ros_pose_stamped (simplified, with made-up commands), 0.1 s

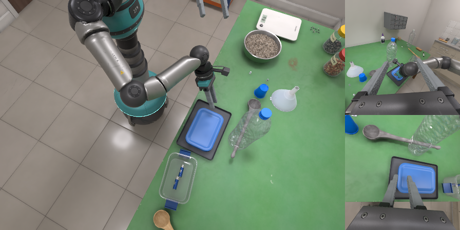R 498 -119 89, 49 -21 -85, 1 -97 24, 25. L 381 30 381, 58 -76 -29, -71 -65 29, 80. Camera 519 -559 908, -17 35 -92, 89 45 1
right_pose: {position: {x: 0.4979, y: -0.1192, z: 0.0894}, orientation: {x: 0.960, y: 0.037, z: 0.252, w: 0.118}}
right_gripper: {position: 0.0254}
left_pose: {position: {x: 0.3811, y: 0.0302, z: 0.3808}, orientation: {x: 0.765, y: -0.244, z: 0.487, w: 0.344}}
left_gripper: {position: 0.0800}

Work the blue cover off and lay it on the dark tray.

right_pose: {position: {x: 0.4934, y: -0.1169, z: 0.1084}, orientation: {x: 0.960, y: 0.037, z: 0.250, w: 0.119}}
left_pose: {position: {x: 0.3812, y: 0.0303, z: 0.3806}, orientation: {x: 0.766, y: -0.244, z: 0.486, w: 0.344}}
